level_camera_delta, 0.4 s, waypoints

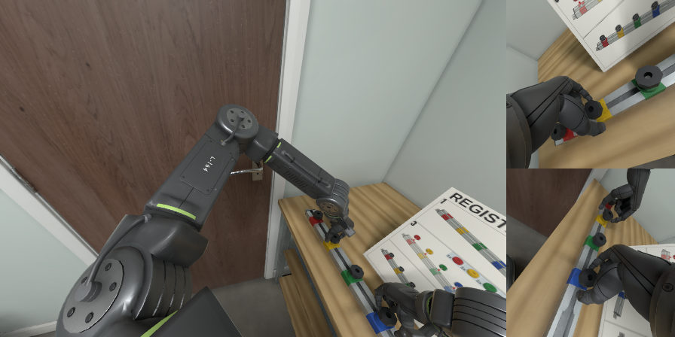R 303 492 121, 1 98 -21, -1 21 98, 29, tips 13 10 104, 13 68 105, 6 37 62, -8 34 55, -18 33 50. L 260 492 318, -19 98 -7, -92 -20 -32, 30, tips 13 -10 104, 13 -68 105, 5 -37 62, -8 -33 55, -18 -33 50. Base. Camera 548, 0 57 82, 100 0 0

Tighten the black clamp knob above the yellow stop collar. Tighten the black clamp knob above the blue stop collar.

R501500502501384502501t500500500i500500500m500500500r500500499l500500500 L502500503501382500499t500500500i500500500m500500500r500500500l500500500 B500500500
